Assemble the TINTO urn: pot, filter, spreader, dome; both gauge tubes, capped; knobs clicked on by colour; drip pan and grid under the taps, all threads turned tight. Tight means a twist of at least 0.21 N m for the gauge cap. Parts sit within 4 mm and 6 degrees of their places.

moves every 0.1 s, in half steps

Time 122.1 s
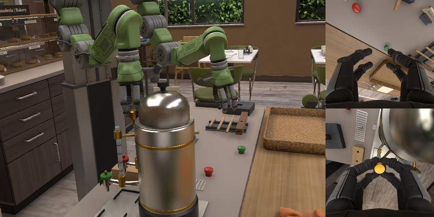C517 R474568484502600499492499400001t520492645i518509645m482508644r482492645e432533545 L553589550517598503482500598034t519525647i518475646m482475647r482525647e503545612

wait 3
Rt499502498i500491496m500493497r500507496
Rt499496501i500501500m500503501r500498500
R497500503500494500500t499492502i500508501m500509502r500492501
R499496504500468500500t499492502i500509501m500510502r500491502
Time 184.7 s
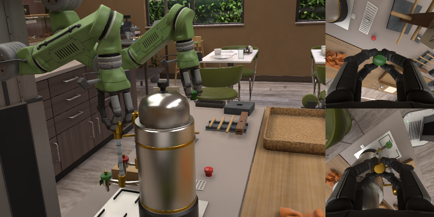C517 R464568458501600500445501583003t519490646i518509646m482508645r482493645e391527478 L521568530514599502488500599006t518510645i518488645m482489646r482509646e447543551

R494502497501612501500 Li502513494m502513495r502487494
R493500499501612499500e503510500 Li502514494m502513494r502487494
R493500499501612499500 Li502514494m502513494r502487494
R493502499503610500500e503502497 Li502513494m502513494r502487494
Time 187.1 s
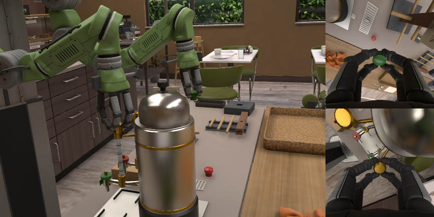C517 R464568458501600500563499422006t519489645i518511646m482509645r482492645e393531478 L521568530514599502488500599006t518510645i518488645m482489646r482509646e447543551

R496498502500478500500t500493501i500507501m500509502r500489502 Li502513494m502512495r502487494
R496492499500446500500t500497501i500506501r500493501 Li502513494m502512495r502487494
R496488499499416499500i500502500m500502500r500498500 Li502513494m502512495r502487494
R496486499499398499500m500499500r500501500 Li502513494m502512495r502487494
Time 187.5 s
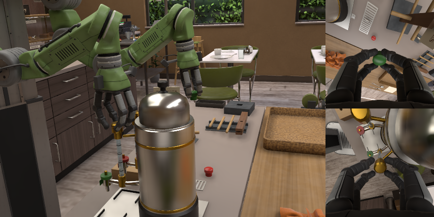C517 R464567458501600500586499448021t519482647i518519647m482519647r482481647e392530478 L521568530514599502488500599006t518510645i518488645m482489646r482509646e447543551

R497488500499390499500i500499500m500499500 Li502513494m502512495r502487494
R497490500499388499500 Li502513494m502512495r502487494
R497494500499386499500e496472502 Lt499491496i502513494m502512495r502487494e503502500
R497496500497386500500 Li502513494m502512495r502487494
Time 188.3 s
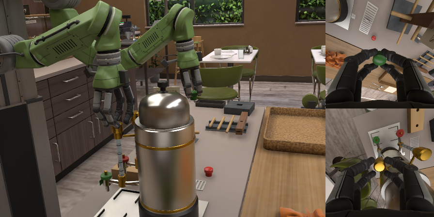C517 R464566458502600500547499588020t518482647i518518647m482518647r482482647e390521478 L521568530514599502488500599006t519510645i518488645m482489646r482509646e447543551

R496498502499386499500 Li502513494m502512495r502487494
R497498500496386499500 Li502514494m502512495r502487494
R497498500496386499500 Li502514494m502512495r502487494
R497498500496386499500 Li502513494m502512495r502487494
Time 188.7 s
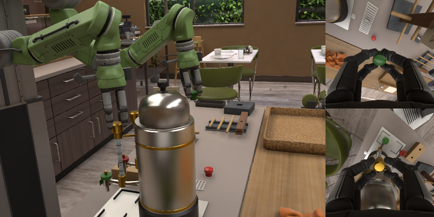C517 R464566458503600500476500597020t518482647i518518647m482518647r482482647e389518479 L521568530514599502488500599006t519510645i518488645m482489646r482509646e447543551

R497498500497388497500 Li502513494m502512495r502487494
R497500500497388497500 Li502514494m502512495r502487494
R496500499496388499500 Li502514494m502512495r502487494
R494498500496386499500e501496499 Li502513494m502512495r502487494
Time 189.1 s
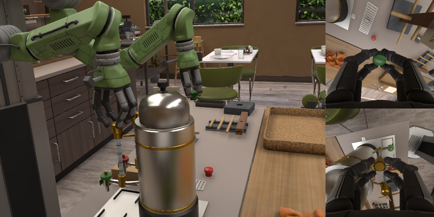C517 R464566458504600501408503540020t518482647i518518647m482518647r482482647e388514479 L521568530514599502488500599006t519510645i518488645m482489646r482509646e447543551

R496498502496386499500 Li502513494m502512495r502487494
R497498500496388499500e501502499 Li502514494m502512495r502487494
R497498500497388497500 Li502514494m502512495r502487494
R497500500497386497500e501502499 Li502513494m502512495r502487494
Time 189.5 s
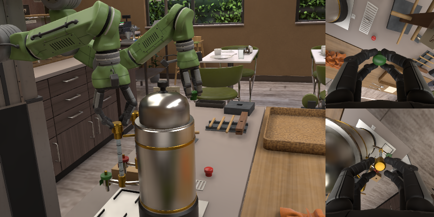C517 R464566458504600501408504460020t518482647i518518647m482518647r482482647e388514479 L521568530514599502488500599006t519510645i518488645m482489646r482509646e447544551

R497504500494386497500 Li502513494m502512495r502487494
R497508500494388497500e500506500 Li502514494m502512495r502487494
R497510500496396499500e500506500 Li502514494m502512495r502487494
R496510499496410499500e501504499 Li502513494m502512495r502487494
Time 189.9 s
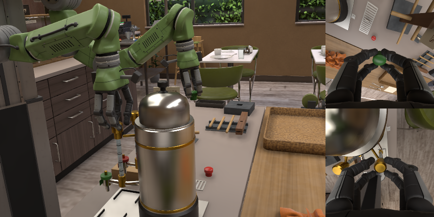C517 R464568458504600501465502406020t518482647i518518647m482518647r482482647e387515479 L521568530514599502488500599006t519510645i518488645m482489646r482509646e447544551

R497506500497442497500e499502499 Li502513494m502512495r502487494
R497502500499474499500 Li502514494m502512495r502487494
R496500499500494500500 Li502514494m502512495r502487494
Li502513494m502512495r502487494
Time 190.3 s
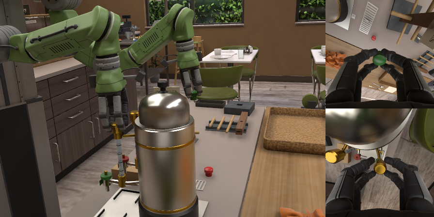C517 R464568458505600501491501400020t518482647i518518647m482518647r482482647e387515479 L521568530514599502488500599006t519510645i518488645m482489646r482509646e447544551

Rt500502500i500498500m500499500r500501500 Li502513494m502512495r502487494
R496498502t500506500i500495500m500495500r500505500 Li502514494m502512495r502487494
Rt500506500i500495500m500495500 Li502514494m502512495r502487494
Rt500506500i500494500m500495500r500505500 Li502513494m502512495r502487494
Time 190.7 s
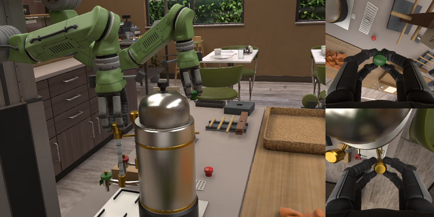C517 R464568458505600501491501400013t518486647i518515647m482515647r482485647e387515479 L521568530514599502488500599006t519510645i518488645m482489646r482509646e447544551

Rt500506500i500497500m500494500r500505500 Li502513494m502512495r502487494
Rt500501499i500500499m500500499r500505500 Li502514494m502512495r502487494
R497500500500502500500i500500499m500500499r500505500 Li502514494m502512495r502487494
R497500500501524499500t500506498i500493498m500493498r500505498 Li502513494m502512495r502487494
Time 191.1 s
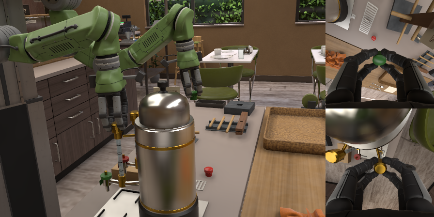C517 R464568458505600501490501400009t519489647i518514647m482514647r482490647e387515479 L521568530514599502488500599006t519510645i518488645m482489646r482509646e447544551

R497498500503554500500t500511496i500486495m500486495r500510495 Li502513494m502512495r502487494
R497498500504582501500t500511496i500486494m500485494r500511494 Li502514494m502512495r502487494
R497498500504600501500i500487495 Li502514494m502512495r502487494
R497498500506608500500t499509496i500486494m500486494r500511494 Li502513494m502512495r502487494
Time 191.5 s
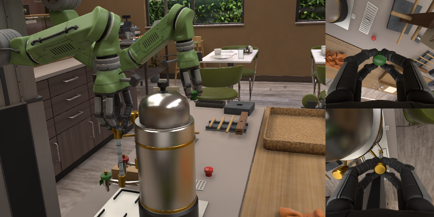C517 R464569458505600501441503419001t519493646i518510646m482510646r482492646e387518479 L521569530514599502488500599006t519510645i518488645m482489646r482509646e447544551

R496496502506612500500t499510496i500485494m500485494r500513494 Li502513494m502512495r502487494
R496496502506612500500t499511495i500484493m500484493r500514493 Li502514494m502512495r502487494
R496498502506612503500 Li502514494m502512495r502487494
R496498502507612501500 Li502513494m502512495r502487494
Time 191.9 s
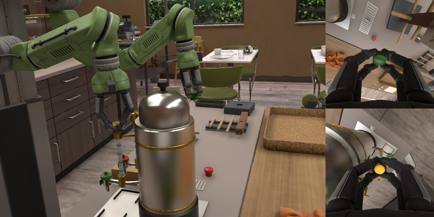C517 R464569458505600501403505477000t519493646i518509646m482508646r482492646e388522479 L521569530514599502488500599006t519510645i518488645m482489646r482509646e447544551

R496496502506612500500 Li502513494m502512495r502487494
R496496502506612500500 Li502514494m502512495r502487494
R497496503507612501500 Li502514494m502512495r502487494
R497496503507612501500 Li502513494m502512495r502487494
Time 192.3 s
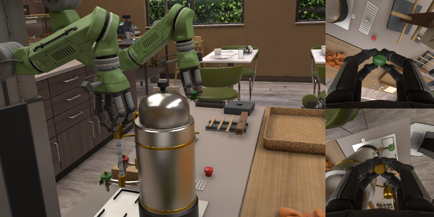C517 R464569458505600500423503563000t520493646i518509646m482508646r482491646e389526478 L521568530514599502488500599006t519510645i518488645m482489646r482509646e447544551

R496496502507612501500 Li502513494m502512495r502487494
R496496502506612500500 Li502514494m502512495r502487494
R496496502506612500500 Li502514494m502512495r502487494
R496496502506612500500 Li502513494m502512495r502487494
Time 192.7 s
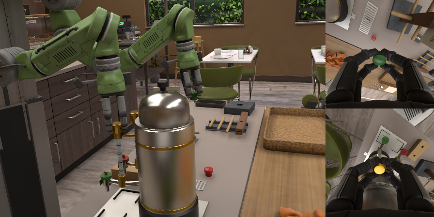C517 R464569458504600500493500600000t520493646i518508645m482508646r482491646e390530478 L521569530514599502488500599006t519510645i518488645m482489646r482509646e447544551

R496496502507614498500 Li502513494m502512495r502487494
R496496502507614498500 Li502514494m502512495r502487494
R496496502506612500500e504506496 Li502514494m502512495r502487494
R496496502506612500500e503496497 Li502513494m502512495r502487494
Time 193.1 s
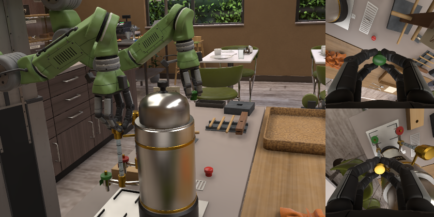C517 R464569458505600501560496580000t520494646i518509645m482508646r482491646e391533478 L521569530514599502488500599006t519510645i518488645m482489646r482509646e447544551

R496496502506612500500 Li502513494m502512495r502487494
R496496502506612500500e503500497 Li502514494m502512495r502487494
R497496503506612500500e503498497 Li502514494m502512495r502487494
R497496503506612500500e501498499 Li502513494m502512495r502487494
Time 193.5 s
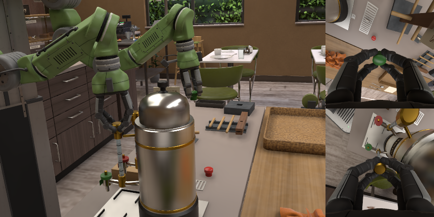C517 R464569458504600501599495511000t520494646i518509646m482508646r482492646e391533478 L521569530514599502488500599006t519510645i518488645m482489646r482509646e447543551

R497496503506612500500e503500497 Li502513494m502512495r502487494
R497496503506602500500 Li502513494m502512495r502487494
R497496503504588501500 Li502514494m502512495r502487494
R497496503503558500500 Li502514494m502512495r502487494
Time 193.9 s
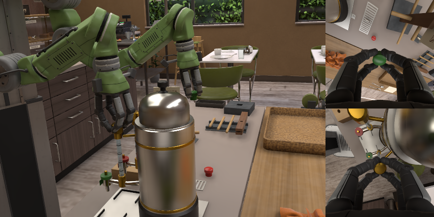C517 R464569458504600501574497433000t520494646i518509646m482508646r482492646e392534478 L521568530514599502488500599006t519510645i518488645m482489646r482509646e447543551

R497496503501524499500 Li502513494m502512495r502487494
Li502513494m502512495r502487494
Li502513494m502512495r502487494
Rt499510495 Li502514494m502512495r502487494
Rt499507496i500488494m500489494r500511494 Li502514494m502512495r502487494
R497496503501500499500t499498499i500497498m500498498r500502498 Li502513494m502512495r502487494
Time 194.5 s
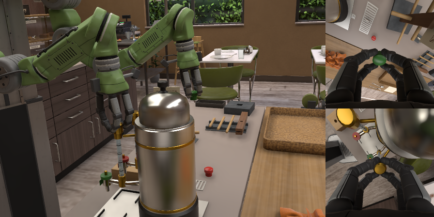C517 R464569458505600501566498425000t520493646i518510646m482509646r482492645e392535478 L521568530514599502488500599006t519510645i518488645m482489646r482509646e447543551

Rt499491500i500506500m500507500r500493500 Li502513494m502512495r502487494
Rt499489501i500508501m500509501r500491502 Li502513494m502512495r502487494
R497492503499476499500t499490501i500508501m500509501r500491502 Li502514494m502512495r502487494
R497492500497444500500t499496501m500506501r500494501 Li502514494m502512495r502487494
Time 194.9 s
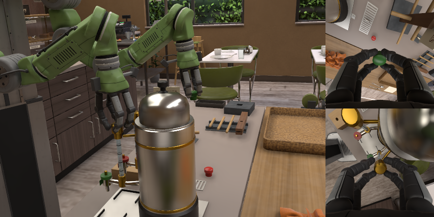C517 R464568458505600501574497433020t519482647i518517647m482518647r482483647e392534478 L520568530514599502488500599006t519510645i518488645m482489646r482509646e447543551

R496490499496416499500i500501500r500498500 Li502513494m502512495r502487494
R497488497496398499500t500501500m500499500 Li502513494m502512495r502487494
R496488499496390499500r500501500 Li502513494m502512495r502487494
R496492499493388499500 Li502514494m502512495r502487494
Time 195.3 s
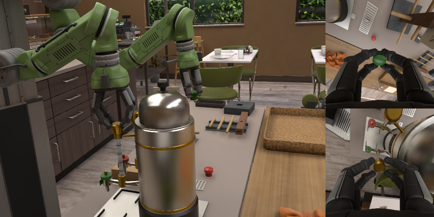C517 R464566458505600501599495490020t518482647i518518647m482518647r482482647e391530478 L521568530514599502488500599006t519510645i518488645m482489646r482509646e447543551

R497496500493388499500 Li502514494m502512495r502487494
R497496500494388497500 Li502513494m502512495r502487494
R497498500496388499500 Li502513494m502512495r502487494
R497500500494388500500 Li502513494m502512495r502487494
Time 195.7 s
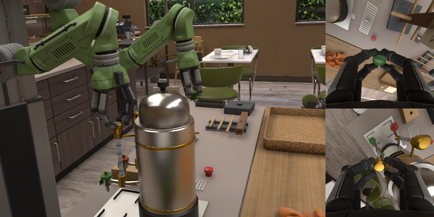C517 R464566458505600501568496573020t518482647i518518647m482518647r482482647e390527478 L521568530514599502488500599006t519510645i518488645m482489646r482509646e447543551

R497498500493388499500 Li502514494m502512495r502487494
R496498502494388497500 Li502514494m502512495r502487494
R496498502496388499500 Li502513494m502512495r502487494
R496498499496388499500 Li502513494m502512495r502487494
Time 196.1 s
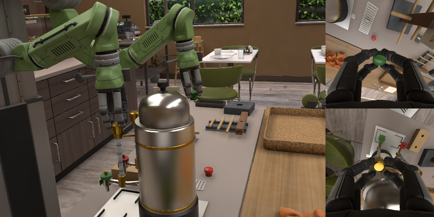C517 R464566458505600501494499600020t518482647i518518647m482518647r482482647e389524478 L521568530514599502488500599006t519510645i518488645m482489646r482509646e447543551

R496498499494388497500 Li502513494m502512495r502487494
R497498500494388497500 Li502514494m502512495r502487494
R497498500493388499500 Li502514494m502512495r502487494
R497498500493388499500 Li502513494m502512495r502487494
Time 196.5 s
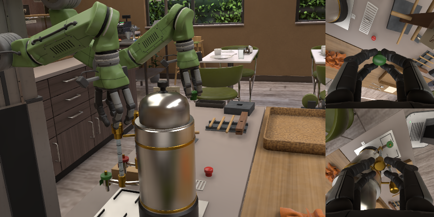C517 R464566458505600501423503564020t518482647i518518647m482518647r482482647e388520478 L521568530514599502488500599006t519510645i518488645m482489646r482509646e447543551

R497500500494388497500 Li502513494m502512495r502487494
R497498500496390499500 Li502513494m502512495r502487495
R496498499494390500500 Li502514494m502512495r502487495
R496498499494388497500 Li502513494m502512495r502487494
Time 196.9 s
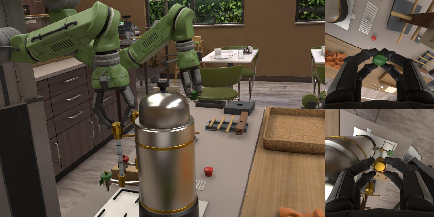C517 R464566458504600501401505489020t518482647i518518647m482518647r482482647e388516479 L521568530514599502488500599006t519510645i518488645m482489646r482509646e447543551

R497498500494388497500 Li502513494m502512495r502487494
R497500500494388497500e500496500 Li502513494m502512495r502487494
R496504502496388499500 Li502513494m502512495r502487494
R494510500496388499500e501506499 Li502513494m502512495r502487494
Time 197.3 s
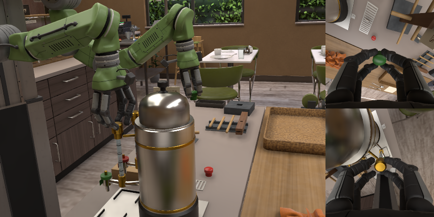C517 R464567458505600501432504427020t518482647i518518647m482518647r482482647e387514479 L521568530514599502488500599006t519510645i518488645m482489646r482509646e447544551

R496510499494398497500e501508499 Li502513494m502512495r502487494
R497510500496412499500e500504500 Li502513494m502512495r502487494
R497504500496442499500 Li502513494m502512495r502487494
R497502500499474499500 Li502513494m502512495r502487494
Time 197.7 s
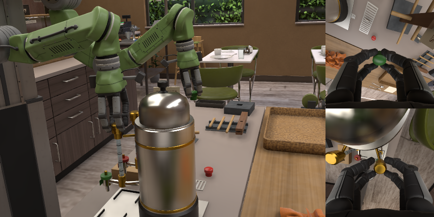C517 R464569458505600501489501401020t518482647i518518647m482518647r482482647e387515479 L521568530514599502488500599006t519510645i518488645m482489646r482509646e447544551

Li502513494m502512495r502487494
Li502513494m502512495r502487494
Rt500501500i500499500m500499500r500502500 Li502513494m502512495r502487494
Rt500505500i500495500m500495500r500505500 Li502513494m502512495r502487494
Rt500505500m500495500r500505500 Li502513494m502512495r502487494
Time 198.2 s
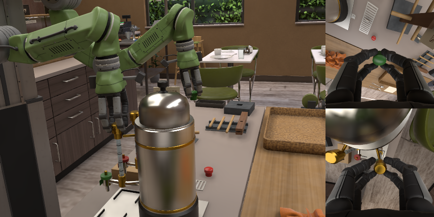C517 R464569458505600501490502400014t518485647i518515647m482515647r482485647e387515479 L521568530514599502488500599006t519510645i518488645m482489646r482509646e447544551

Rt500505500i500495500m500495500r500506500 Li502513494m502512495r502487494
Rt500505500i500495500m500499500r500506500 Li502513494m502512495r502487494
Rt500505500i500497500r500503500 Li502513494m502512495r502487494
R496498502500502500500t500503499i500495498m500494498r500505498 Li502513494m502512495r502487494
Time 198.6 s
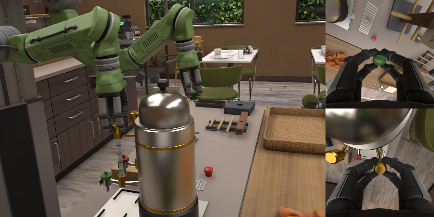C517 R464569458505600501490502401007t518489647i518513647m482514647r482489648e387515479 L521568530514599502488500599006t519510645i518488645m482489646r482509646e447544551

R497500500501524501500t500505497i500489495m500487495r500510495 Li502513494m502512495r502487494
R496500499503554500500t500507496i500487494m500485494r500513494 Li502513495m502512495r502487494
R496498499503580500500 Li502513495m502512495r502487494
R496496502504598501500t500506497i500489495m500488495r500512495 Li502513494m502512495r502487494
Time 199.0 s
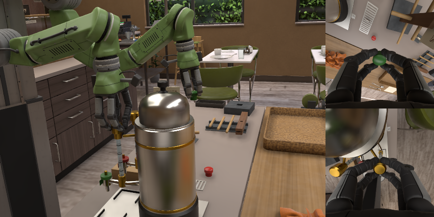C517 R464569458505600501449503414002t519492646i518509646m482510646r482491646e387517479 L521568530514599502488500599006t519510645i518488645m482489646r482509646e447544551

R496496502504610501500t500507497i500488495m500487495r500513494 Li502514494m502512495r502487494
R496496502506612500500t499508496i500486494m500486494r500515493 Li502514494m502512495r502487494
R496496502506612500500m500486493 Li502513494m502512495r502487494
R496496502507612501500 Li502513494m502512495r502487494
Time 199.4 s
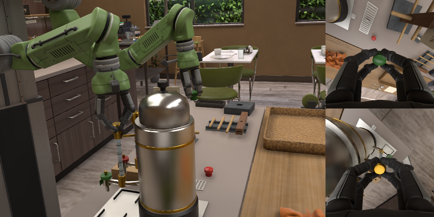C517 R464569458505600501403505478000t519492645i518508645m482509646r482491646e388521479 L521568530514599502488500599006t519510645i518488645m482489646r482509646e447544551

R497496503507612501500 Li502513494m502512495r502487494
R497496503506612500500i500487494 Li502513494m502512495r502487494
R497496503504612501500 Li502513494m502512495r502487494
R497496503507612501500 Li502513494m502512495r502487494
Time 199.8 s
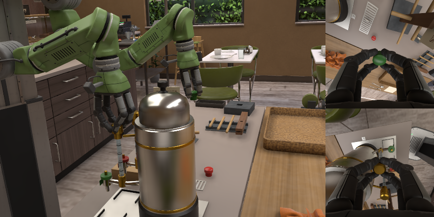C517 R464569458504600500417504555000t519492645i518508645m482509645r482491646e389525479 L521568530514599502488500599006t519510645i518488645m482489646r482509646e447544551

R497496503507612501500 Li502513494m502512495r502487494
R499496501506612500500 Li502513494m502512495r502487494
R499496501506612500500 Li502513494m502512495r502487494
R497496503507612498500 Li502513494m502512495r502487494
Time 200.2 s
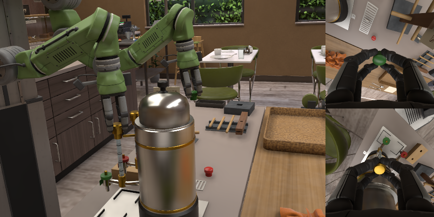C517 R464569458504600501483500599000t519493645i518508645m482509645r482491646e390529478 L521568530514599502488500599006t519510645i518488645m482489646r482509646e447544551

R499496501507612498500 Li502513494m502512495r502487494
R497496500506612500500 Li502513494m502512495r502487494
R496496502506612500500 Li502513494m502512495r502487494
R496496502506612500500e506510497 Li502513494m502512495r502487494
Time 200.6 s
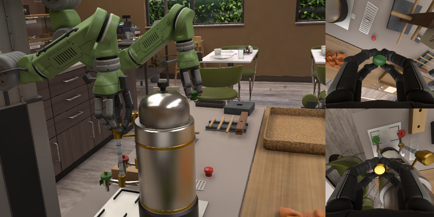C517 R464569458504600501560497580000t519493645i518508645m482509645r482491646e391533478 L521569530514599502488500599006t519510645i518488645m482489646r482509646e447544551

R496496502506612500500e501502499 Li502513494m502512495r502487494
R496496502506612500500e503498497 Li502513494m502512495r502487494
R496496502506612500500 Li502513494m502512495r502487494
R496496502506612500500e503502497 Li502513494m502512495r502487494
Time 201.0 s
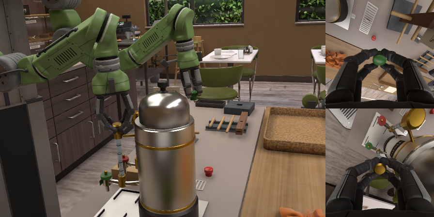C517 R464569458505600501599495512000t519493645i518508645m482509645r482491646e391534478 L521569530514599502488500599006t519510645i518488645m482489646r482509646e447544551

R497496503506612500500e503496497 Li502513494m502512495r502487494
R497496503506612500500 Li502513494m502512495r502487494
R497496503506602500500 Li502513494m502512495r502487494
R497496503506588500500 Li502513494m502512495r502487494
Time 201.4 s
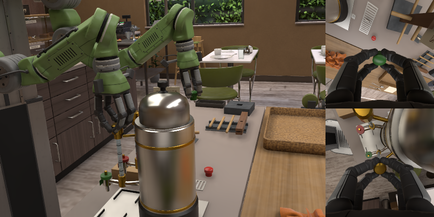C517 R464569458504600501580497440000t519493645i518509646m482509645r482491646e392535478 L520568530514599502488500599006t519510645i518488645m482489646r482509646e447543551

R497496503503558500500 Li502513494m502512495r502486494
R497496503501526499500 Li502513494m502512495r502486494
Li502513494m502512495r502486494
Li502513494m502512495r502487494
Li502513494m502512495r502486494
Rt499505498i500490495m500490495r500511495 Li502513494m502512495r502486494
Rt499498500i500499498m500498498r500502498 Li502513494m502512495r502486494
